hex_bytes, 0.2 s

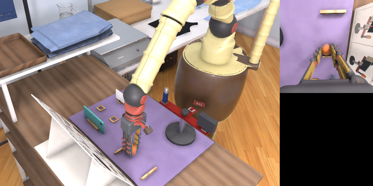R 14 883 747, 0 100 0, -71 0 -70, 34. Camera 1741, 3 62 78, 100 -5 0

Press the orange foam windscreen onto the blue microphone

800800800800800800CFD
